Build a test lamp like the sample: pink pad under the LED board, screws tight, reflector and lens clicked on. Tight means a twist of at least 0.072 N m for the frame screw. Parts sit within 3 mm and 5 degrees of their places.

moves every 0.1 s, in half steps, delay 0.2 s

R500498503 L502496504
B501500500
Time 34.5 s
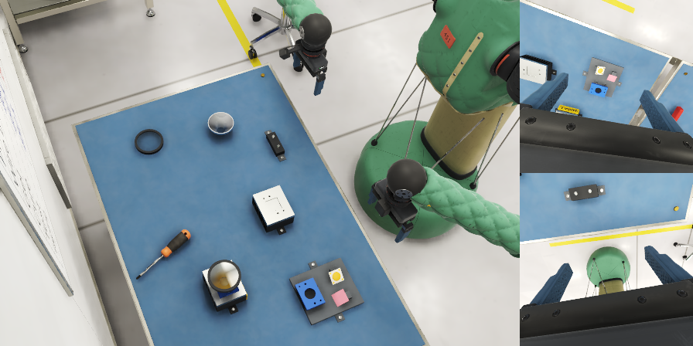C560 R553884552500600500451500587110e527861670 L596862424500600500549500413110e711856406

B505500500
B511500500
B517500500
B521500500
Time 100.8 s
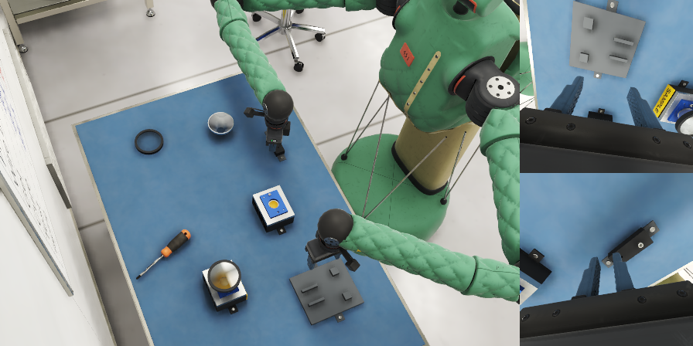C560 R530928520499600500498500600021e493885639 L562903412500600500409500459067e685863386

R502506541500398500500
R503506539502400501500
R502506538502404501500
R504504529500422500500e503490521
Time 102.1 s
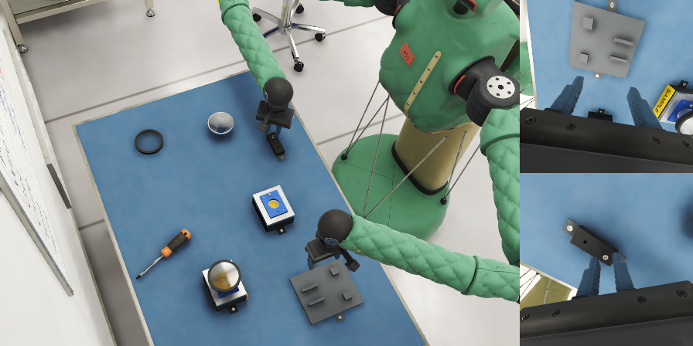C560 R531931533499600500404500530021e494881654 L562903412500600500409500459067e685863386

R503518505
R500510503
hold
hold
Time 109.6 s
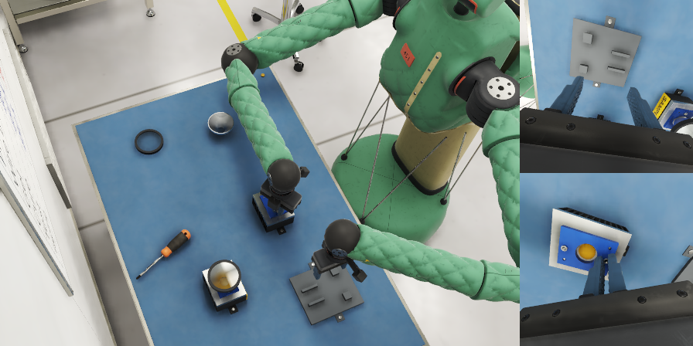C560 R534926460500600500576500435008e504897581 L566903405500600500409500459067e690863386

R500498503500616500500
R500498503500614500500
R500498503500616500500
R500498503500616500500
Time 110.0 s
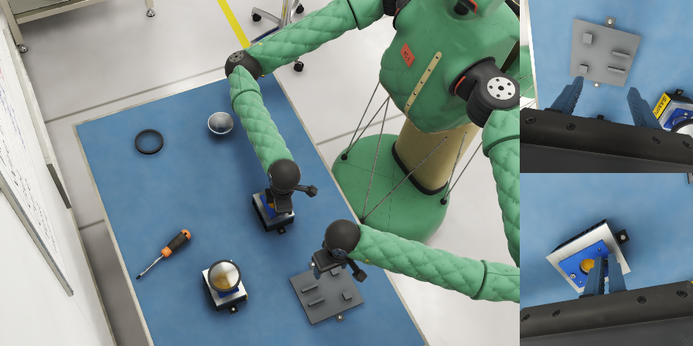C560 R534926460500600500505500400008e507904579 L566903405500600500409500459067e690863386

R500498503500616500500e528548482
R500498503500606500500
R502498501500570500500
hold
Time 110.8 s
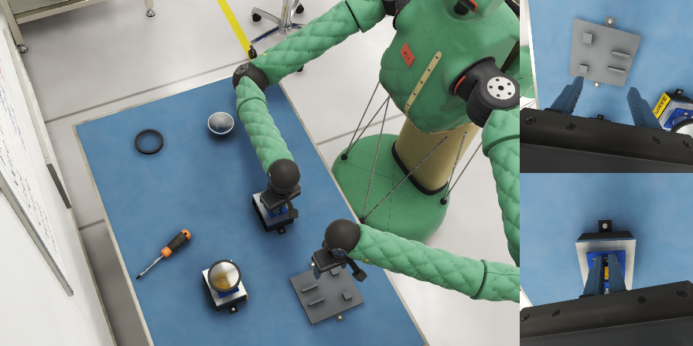C560 R533926461500600501417500444008e513915577 L566903405500600500409500459067e690863386

R502498501498498499507
hold
hold
R502498501500500500500
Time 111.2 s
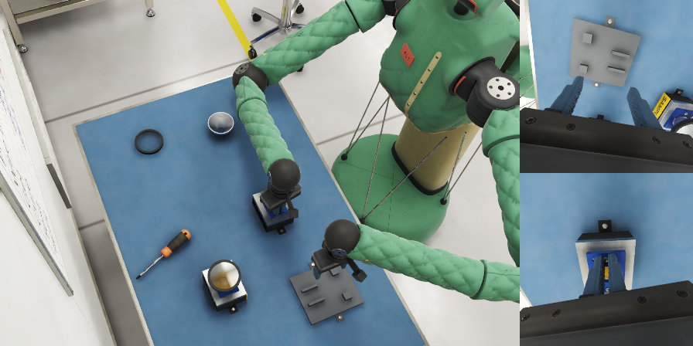C560 R533926461500600500417500444008e513915577 L566903405500600500409500459067e690863386

R502496501500492500500
R502496501500454500500
R500496503500412500500
R500496503500388500500
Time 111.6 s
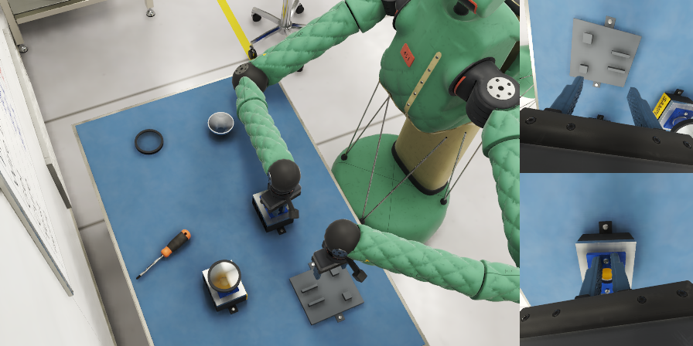C560 R534926460500600500420500440015e513915577 L566903405500600500409500459067e690863386

R500498503500386500500
R500498503500386500500e486466501
R500496503500386500500
R503496503498386499500
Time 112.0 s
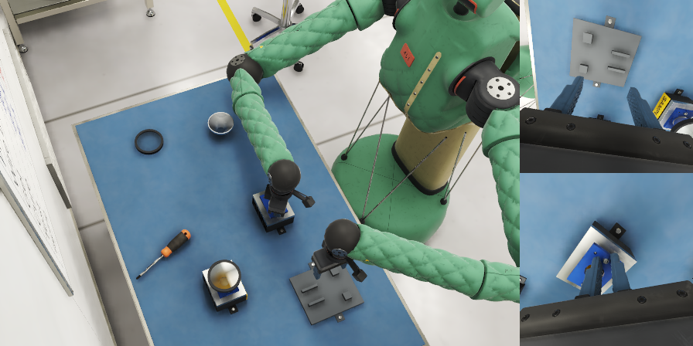C560 R533926460500600501484501401015e508907578 L566903405500600500409500459067e690863386

R503494503498386499500
R502498504500384500500
R500496503500386500500
R500498503500386500500e495478496
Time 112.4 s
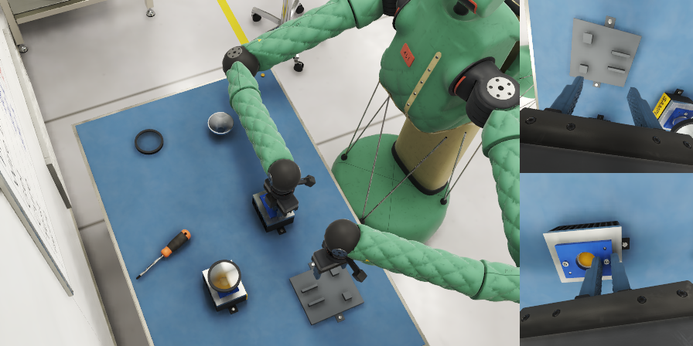C560 R534926460500600500569500428015e504897580 L566903405500600500409500459067e690863386

R500496503500386500500
R500498503500384500500
R500496503500384500500
R502496501501386498500
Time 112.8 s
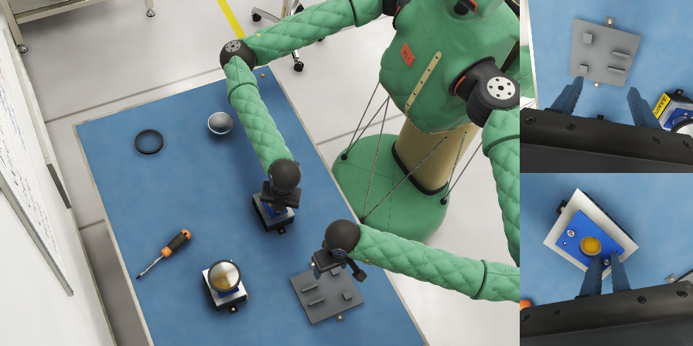C560 R534926461499600500600501491015e503893581 L566903405500600500409500459067e690863386

R502496501501384498500
R502496501498384499500e500488494
R500498503498384499500
R502498504500386500500
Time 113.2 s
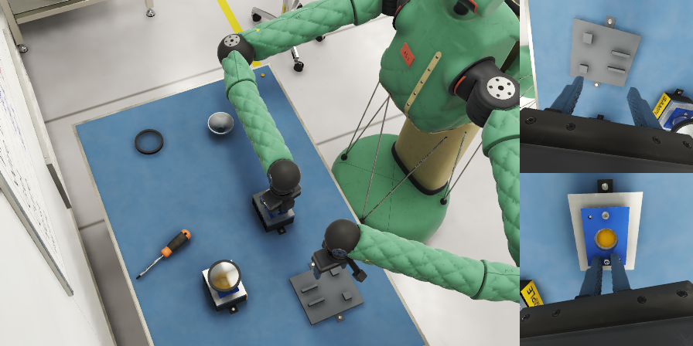C560 R534926460500600501575500567015e501887581 L566903405500600500409500459067e690863386

R500496503500384500500
R502496501500386500500
R500498503500384500500
R500496503500382500500
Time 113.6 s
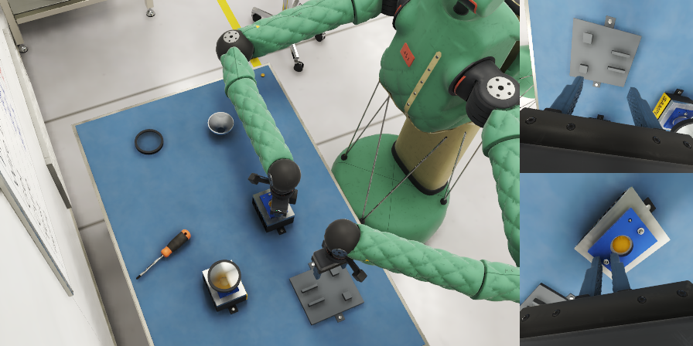C560 R534927460500600500493500600015e500882582 L566903405500600500409500459067e690863386

R500496503500384500500e501490493
R500498503500384500500
R500498503500384500500
R500496503500384500500
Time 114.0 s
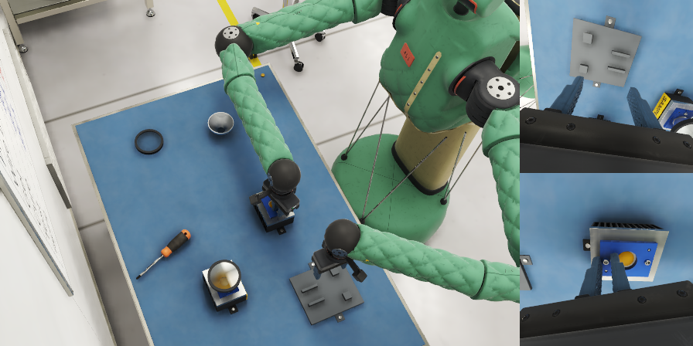C560 R534927460500600500422500563015e499878582 L566903405500600500409500459067e690863386

R503496503500390500500
R503496503500430500500
R500496503500472500500
hold
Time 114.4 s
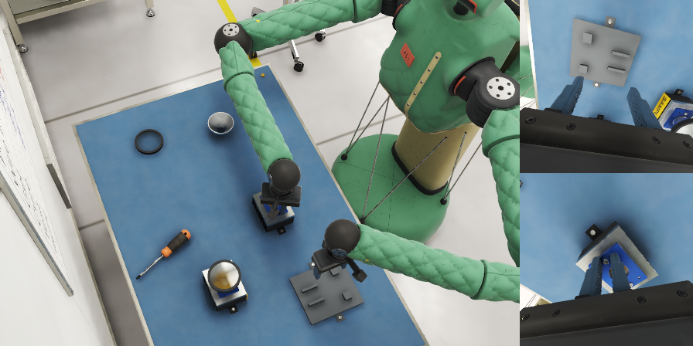C560 R534927460500600500400500501015e499875582 L566903405500600500409500459067e690863386

R500498503500500500492
hold
hold
hold
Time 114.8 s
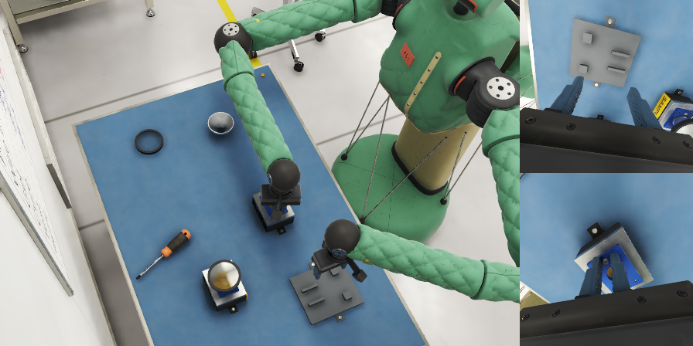C560 R534927461500600500400500495012e499875582 L566903405500600500409500459067e690863386

hold
R500496503500500500497
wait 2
R500496503499546502500
R499496502499592502500e508524488
R499496502500614500500
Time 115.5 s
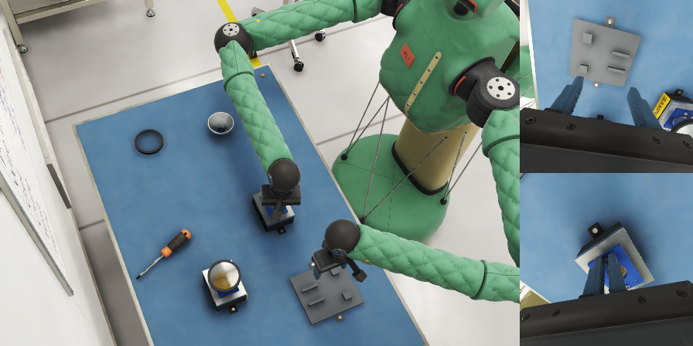C560 R534927461500600500400500497008e499875582 L566903405500600500409500459067e690863386

R499496502500616500500
R499496502500616500500
R499496502499618502500
R499496502499616502500
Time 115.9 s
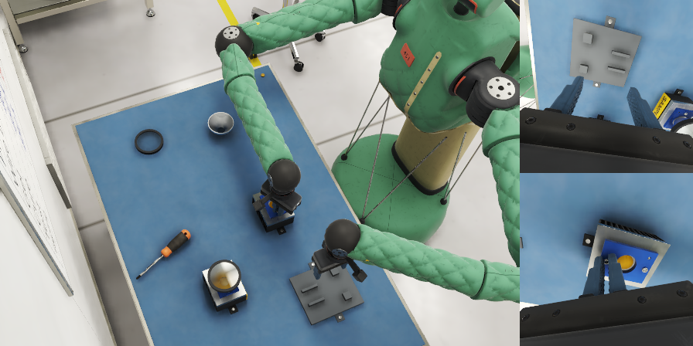C560 R534927460500600501435500576008e499879582 L566903405500600500409500459067e690863386

R499496502499616502500
R497496503499616502500
R497496503499618502500e508530494
R497496503500616500500
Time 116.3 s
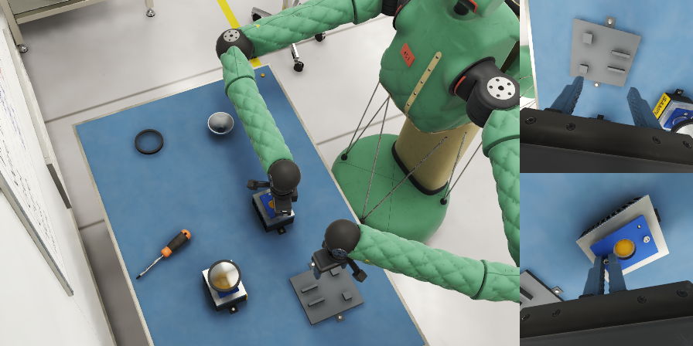C560 R534927460500600500501500600008e500881582 L566903405500600500409500459067e690863386

R499496504500618500500
R500496503499616502500
R500496503499616502500
R500496503499618502500
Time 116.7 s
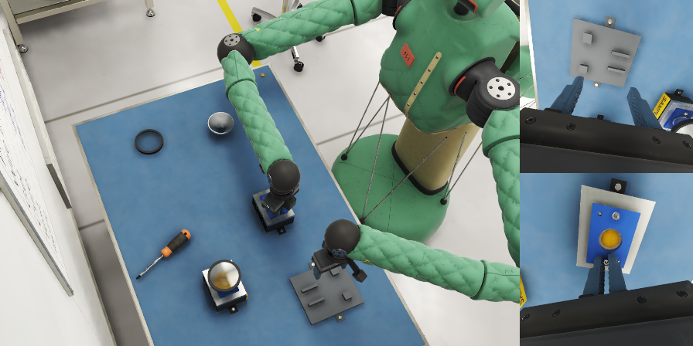C560 R534927460501600500574499568008e501886582 L566903405500600500409500459067e690863386

R500496503500614500500e513534488
R500496503500614500500
R500496503500618500500
R500496503500616500500
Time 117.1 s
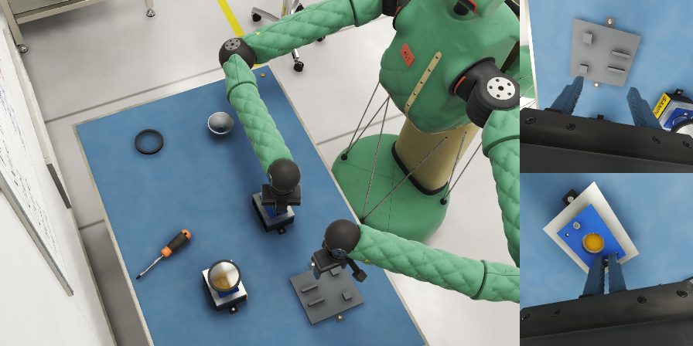C560 R534927460500600500600500492008e502891581 L566903405500600500409500459067e690863386

R500496503500616500500
R500496503500614500500e517538486
R500496503500616500500
R500496503500614500500
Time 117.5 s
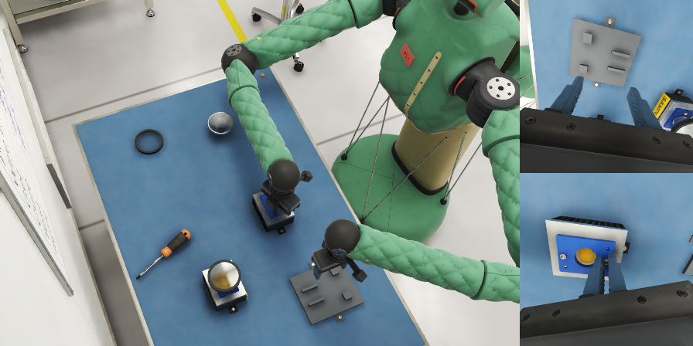C560 R534927460500600500562500421008e504897581 L566903405500600500409500459067e690863386

R500496503500616500500
R500496503500616500500e524542484
R500494503500616500500
R500496503500616500500
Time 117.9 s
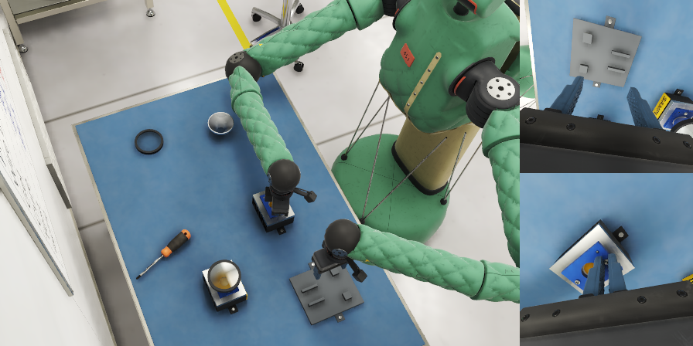C560 R534927460500600500485500401008e507905579 L566903405500600500409500459067e690863386

R500496503500610500500
R500496503500570500500
R500496503500528500500
hold
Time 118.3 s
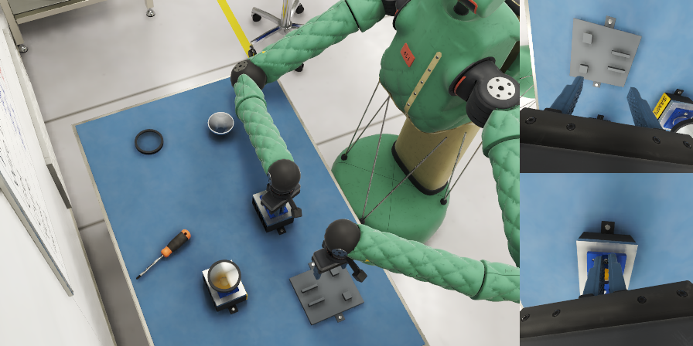C560 R534927461500600500420500440008e511913578 L566903405500600500409500459067e690863386

hold
hold
hold
hold
R500496503500500500507
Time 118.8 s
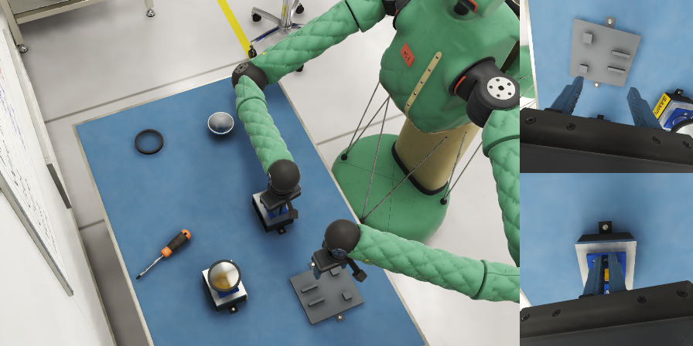C560 R534927461500600500417500444008e512915577 L566903405500600500409500459067e690863386

hold
hold
hold
R502496501500494503500
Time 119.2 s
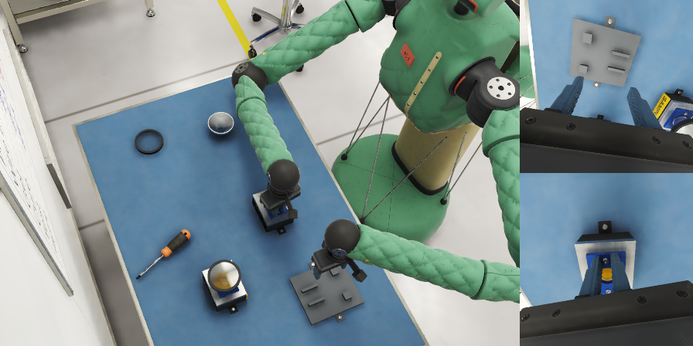C560 R533927461501600500417500445015e512915577 L566903405500600500409500459067e690863386

R502496501499458502500
R502496501500414500500e487472500
R500498503500390500500
R502496504500384500500
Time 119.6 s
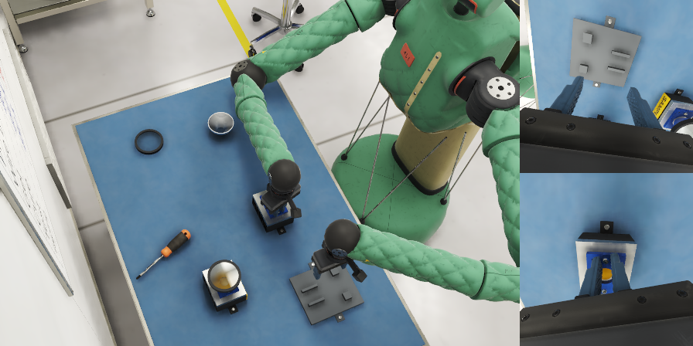C560 R533926460500600500429500430015e511913577 L566903405500600500409500459067e690863386

R502496504500386500500
R500496503500386500500
R502498501500382500500
R502496501500382500500e491472498
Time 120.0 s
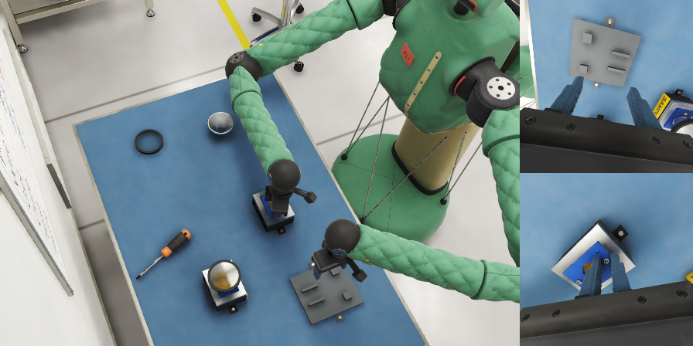C560 R534927461500600500501500400015e507905579 L566903405500600500409500459067e690863386

R500496503500386500500
R500496503500386500500
R500496503500386500500
R502496504501384498500
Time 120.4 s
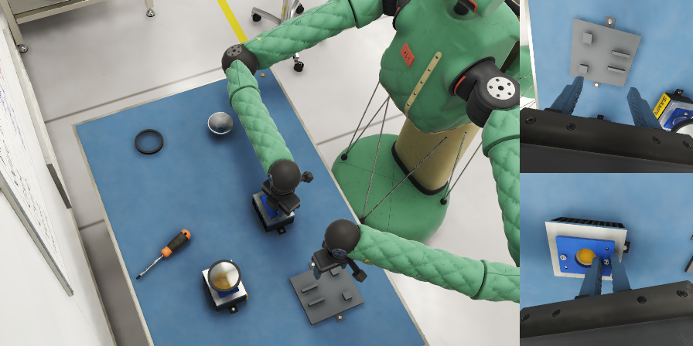C560 R534927460499600500574501433015e504898580 L566903405500600500409500459067e690863386

R500496503501386498500
R502496501498384499500e497480495
R502496501498384499500
R502498504500384500500
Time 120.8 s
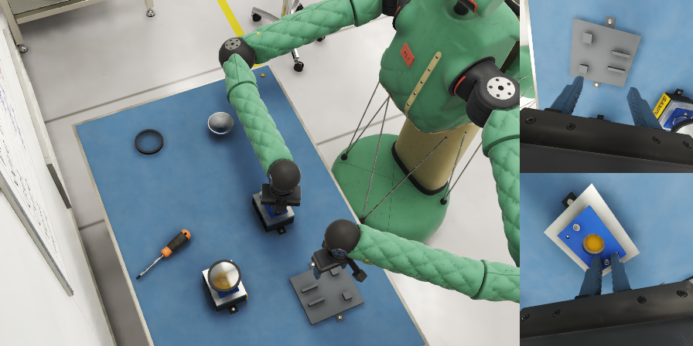C560 R533926460500600501600500508015e502891581 L566903405500600500409500459067e690863386

R500496503500384500500
R500496503500384500500
R500496503500384500500e501490493
R500496503500386500500
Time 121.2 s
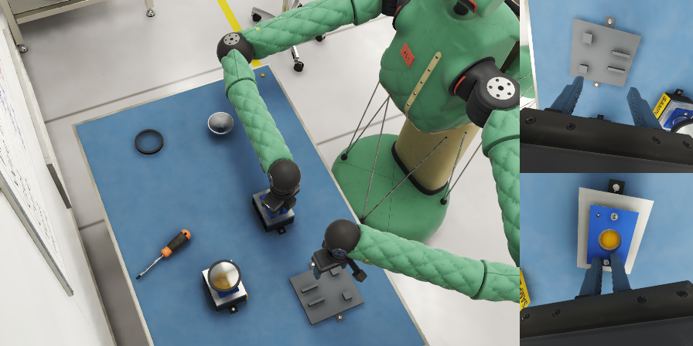C560 R534927461500600500561500579015e501885582 L566903405500600500409500459067e690863386

R500498503501386498500
R500496503500382500500
R502496501500384500500
R503496503500382500500
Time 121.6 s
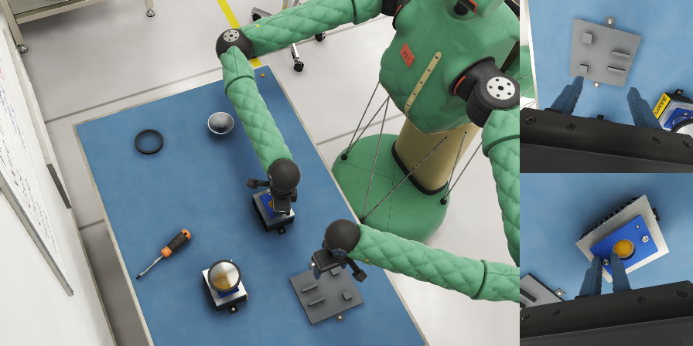C560 R533927461500600500485500599015e500882582 L566903405500600500409500459067e690863386

R500496503500386500500
R500496503500386500500
R500496503500384500500
R500498503500388500500
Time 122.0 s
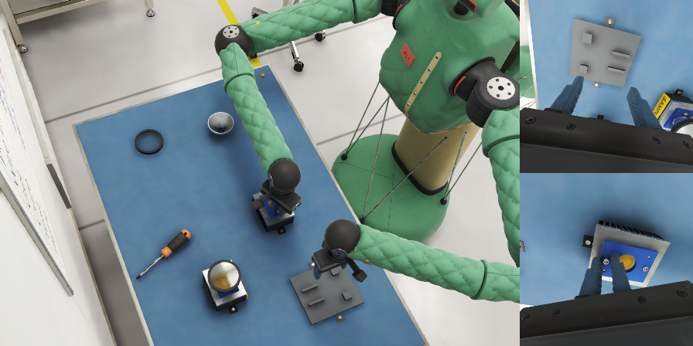C560 R534926460500600500417500556015e499877582 L566903405500600500409500459067e690863386

R500498503500426500500
R502496501500466500500
hold
R500496503500500500492
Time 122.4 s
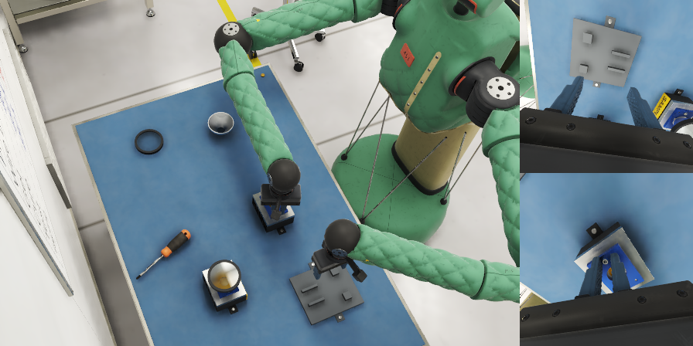C560 R533927461500600500400500496015e499874582 L566903405500600500409500459067e690863386

hold
hold
hold
hold
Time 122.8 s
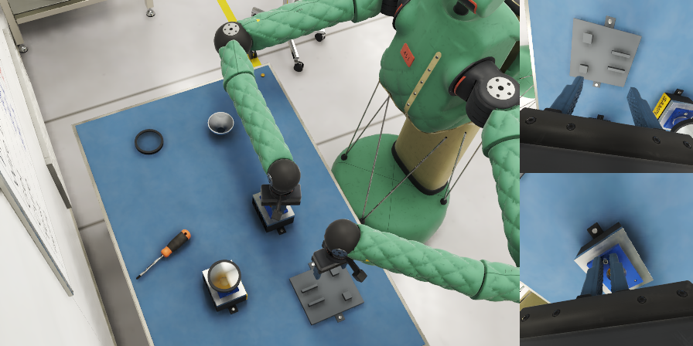C560 R534926461500600500400500495009e499874582 L566903405500600500409500459067e690863386

hold
R500498503500546500497e506520490
R500496503500592500500
R500496503499614502500
R500496503499616502500
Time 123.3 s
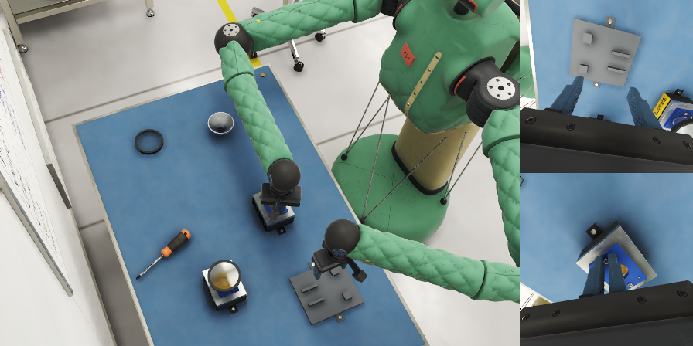C560 R534926461500600500403500525008e499876582 L566903405500600500409500459067e690863386

R499496502500616500500
R499496502500614500500
R499496502500616500500
R499496502499618502500e508528491
